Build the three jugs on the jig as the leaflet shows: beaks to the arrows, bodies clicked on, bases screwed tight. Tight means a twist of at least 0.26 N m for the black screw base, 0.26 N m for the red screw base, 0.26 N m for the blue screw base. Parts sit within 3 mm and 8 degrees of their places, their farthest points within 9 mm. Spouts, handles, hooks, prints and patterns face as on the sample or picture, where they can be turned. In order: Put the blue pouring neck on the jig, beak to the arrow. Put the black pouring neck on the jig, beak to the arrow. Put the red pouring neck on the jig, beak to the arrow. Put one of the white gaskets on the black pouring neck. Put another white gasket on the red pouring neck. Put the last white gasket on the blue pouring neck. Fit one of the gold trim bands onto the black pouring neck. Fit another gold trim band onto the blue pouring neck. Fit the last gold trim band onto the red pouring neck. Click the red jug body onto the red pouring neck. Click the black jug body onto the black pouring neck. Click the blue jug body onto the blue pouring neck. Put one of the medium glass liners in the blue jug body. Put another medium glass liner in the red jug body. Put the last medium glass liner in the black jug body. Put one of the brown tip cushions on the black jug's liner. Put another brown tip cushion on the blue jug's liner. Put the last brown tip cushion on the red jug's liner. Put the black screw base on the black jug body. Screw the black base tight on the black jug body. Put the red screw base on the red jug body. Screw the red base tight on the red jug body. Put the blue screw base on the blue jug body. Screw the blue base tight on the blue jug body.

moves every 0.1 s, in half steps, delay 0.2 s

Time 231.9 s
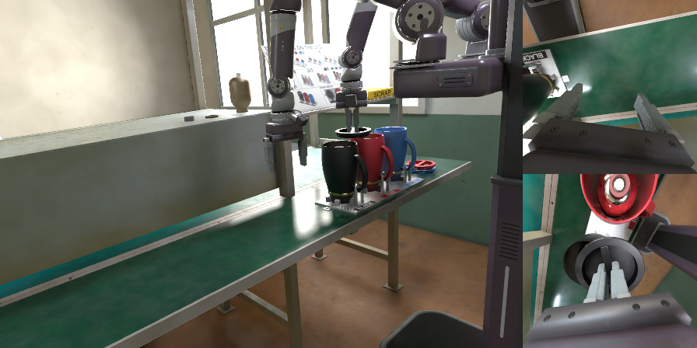C515 R566551544501600501596500472011e600432546 L511566509500600500406500465094e529441504

R464506465499488502500
R480508483
R492504494
hold
hold
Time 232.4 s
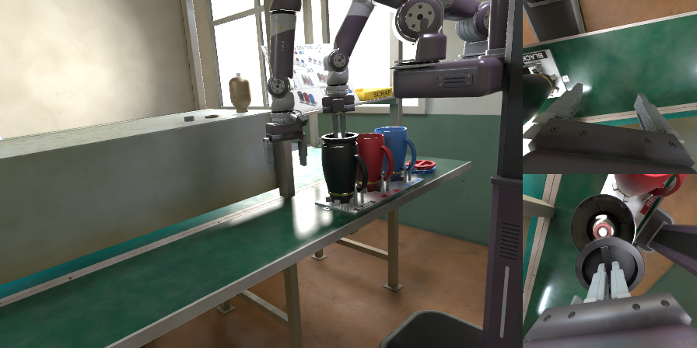C515 R555552534500600500598500483011e596439539 L511566508500600500406500465094e529441504

hold
R503498500500498500500
hold
hold
hold
R504496501
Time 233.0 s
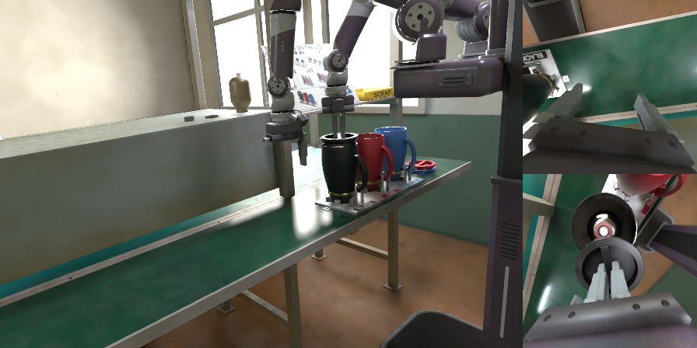C515 R554553534500600500599500483011e596440539 L511566509500600500406500465094e529441504

hold
hold
R503498500
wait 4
R504498501
hold
hold
R507500520
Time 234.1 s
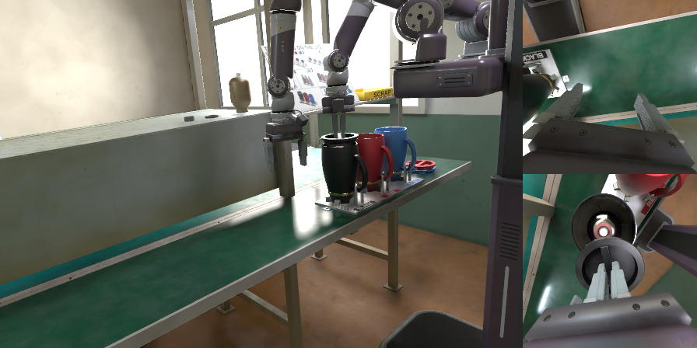C515 R555553534500600500599500483011e596440539 L511566509500600500406500465094e529441504

R512504541
R512506554
R512506554
R512504544
R510504530
